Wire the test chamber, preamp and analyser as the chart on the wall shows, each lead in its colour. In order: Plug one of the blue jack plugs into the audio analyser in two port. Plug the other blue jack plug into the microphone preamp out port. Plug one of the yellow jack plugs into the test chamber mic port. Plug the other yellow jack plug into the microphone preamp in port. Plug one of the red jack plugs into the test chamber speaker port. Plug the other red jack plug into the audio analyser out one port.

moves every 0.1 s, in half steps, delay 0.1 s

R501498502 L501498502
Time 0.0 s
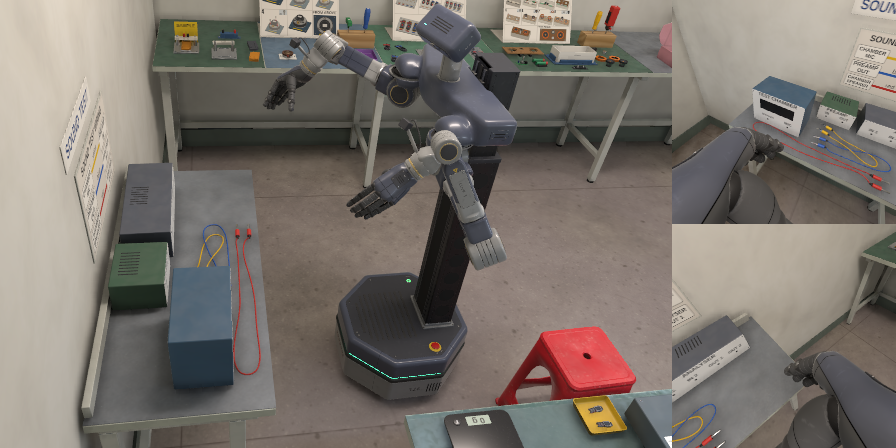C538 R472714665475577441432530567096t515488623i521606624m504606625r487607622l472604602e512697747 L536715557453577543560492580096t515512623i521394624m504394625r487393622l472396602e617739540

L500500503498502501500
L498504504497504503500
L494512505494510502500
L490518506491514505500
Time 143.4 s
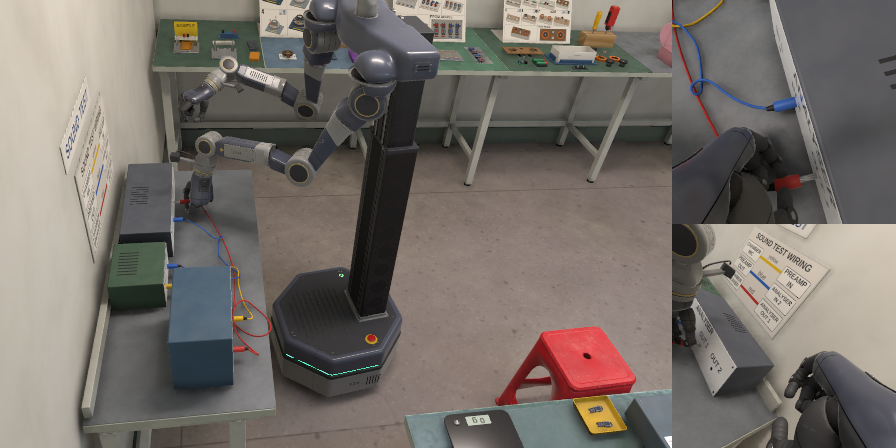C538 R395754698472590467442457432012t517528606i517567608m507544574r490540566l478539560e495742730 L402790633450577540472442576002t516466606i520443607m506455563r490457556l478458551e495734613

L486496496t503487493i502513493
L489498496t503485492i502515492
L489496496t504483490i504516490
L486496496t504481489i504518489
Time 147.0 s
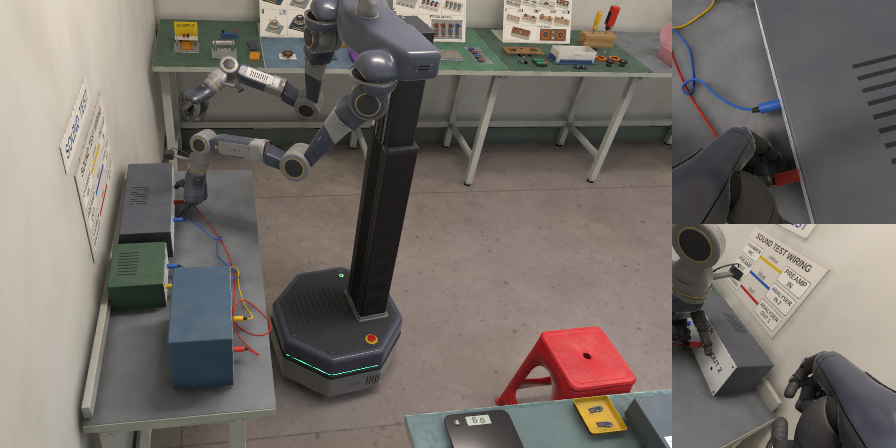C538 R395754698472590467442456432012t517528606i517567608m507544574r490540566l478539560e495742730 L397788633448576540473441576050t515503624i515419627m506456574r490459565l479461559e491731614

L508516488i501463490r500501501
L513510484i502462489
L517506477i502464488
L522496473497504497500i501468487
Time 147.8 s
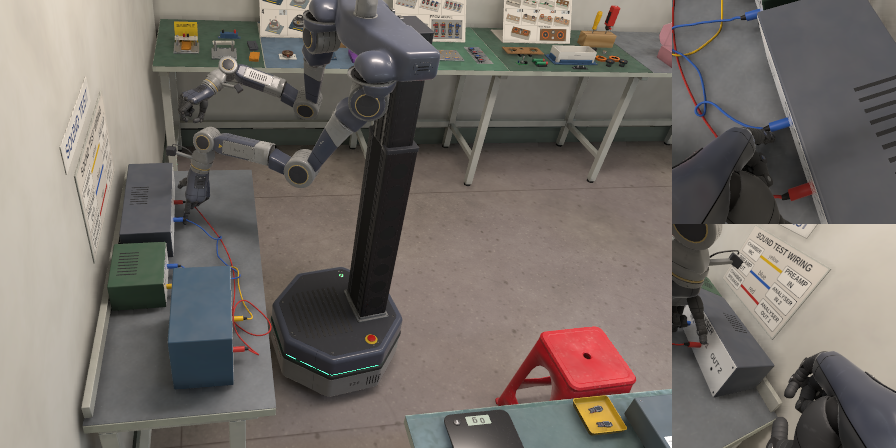C538 R395754697472590467442457431012t517528606i517567608m507544574r490540566l478539560e495742730 L402782627453579539480447583069t515503624i515381617m506456574r490460566l479461560e497735610

L527458476480528501500i500522507
L527460476480528501500
L526460478480528501500i500505502
L527458476480526501500
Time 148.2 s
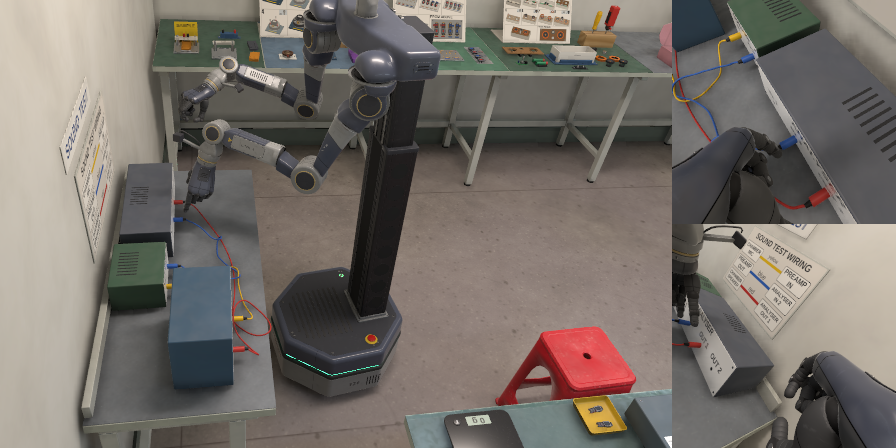C538 R395754697472590467442456432012t517528606i517567608m507544574r490540566l478539560e495742730 L408772622460584536499460592057t515503624i515405625m506456574r490460566l479461560e502738607

L530460480480526501500i500499500
L530460480481528503500
L530462480481528503500
L531466478480526501500
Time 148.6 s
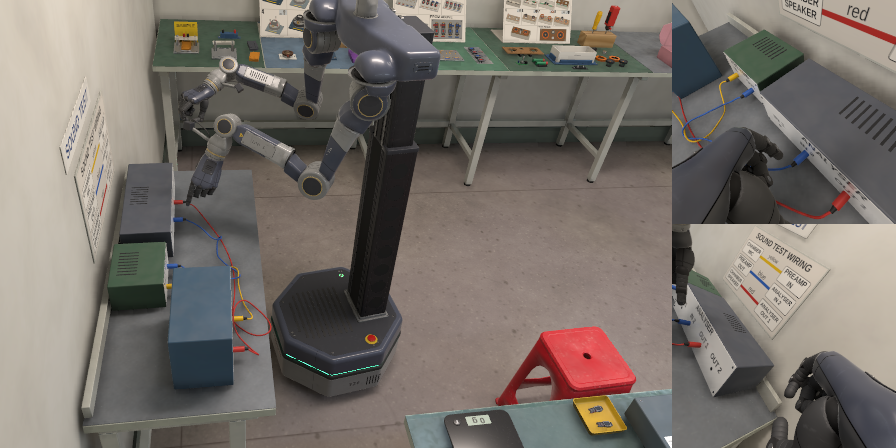C538 R395754698472590467442457432012t517528606i517567608m507544574r490540566l478539560e495742730 L413765618465588532517473595058t515503624i515404626m506456574r490460566l479461560e506740605

L531470478482524500500
L528478481486522502500
L523486483489518502500
L518492487490512501500
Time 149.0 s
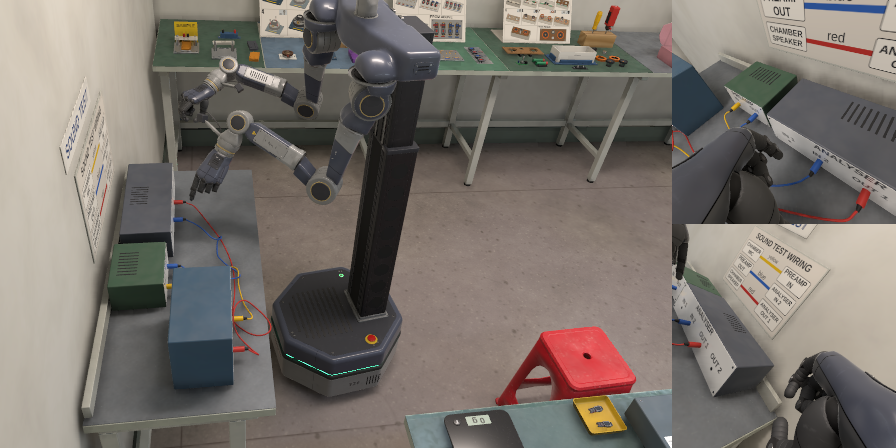C538 R395754698472590467442457432012t517528606i517567608m507544574r490540566l478539560e495742730 L420758613470592525536486592058t515503624i515404626m506456574r490460566l479461560e513743603

L513498491494506500500
L507502496498504501500
hold
L502498499500500500500
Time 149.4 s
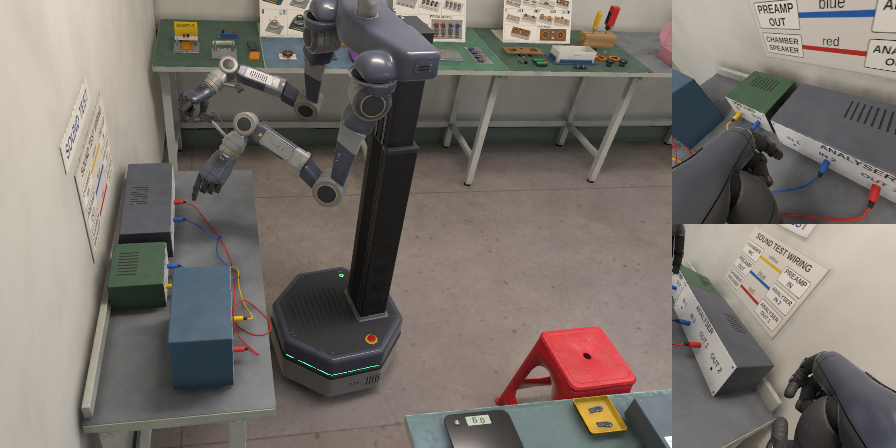C538 R395754697472590467442457432012t517528606i517567608m507544574r490540566l478539560e495742730 L422758611471593523542491590058t515503624i515404626m506456574r490460566l479461560e516744602

L502498499
hold
hold
hold
